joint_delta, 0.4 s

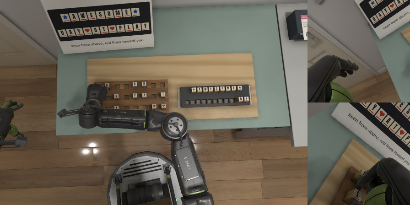R joints 85 0 -83 76 46 -92 82, 556 78 55, 0 -1 -100, 99 -16 0, 7, tips 15 29 124, 16 61 126, 7 43 74, -10 40 66, -21 39 59. L joints 95 63 -59 106 77 -96 39, 481 314 244, 0 0 -100, -100 0 0, 96, tips 15 12 123, 21 -106 124, 4 -106 125, -13 -107 122, -28 -104 102. Torso joints 291. Base. Camera 329 -125 1060, 15 -3 -99, -20 -98 -1

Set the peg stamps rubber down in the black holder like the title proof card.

R510499509500507490494493t501512496i503487496m500501498r500500498l500500498 B500500500
